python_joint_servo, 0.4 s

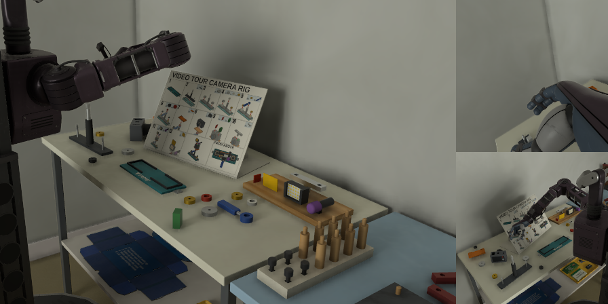R joints 108 25 -108 115 -116 16 -72, 413 157 259, -39 72 -58, 88 47 -1, 51, tips 12 8 105, 20 71 105, 5 71 105, -8 34 55, -18 33 50. Torso joints 567. Base. Camera -692 -1243 636, 76 56 -34, 60 -80 3
arm.servo_j([1.883, 0.443, -1.884, 2.009, -2.026, 0.271, -1.258])
arm.gripper.move(0.051)
arm.move_thumb(0.012, 0.008, 0.105)
arm.move_index(0.020, 0.071, 0.105)
arm.move_middle(0.005, 0.071, 0.105)
arm.move_ring(-0.008, 0.034, 0.055)
arm.move_little(-0.018, 0.033, 0.050)
torso.move(0.567)
base.move(0.000, 0.000, 0.000)

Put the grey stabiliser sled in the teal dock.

arm.servo_j([1.684, 0.294, -2.188, 1.639, -2.136, -0.380, -1.223])
arm.move_thumb(0.012, 0.007, 0.105)
arm.move_ring(-0.008, 0.034, 0.056)
torso.move(0.568)
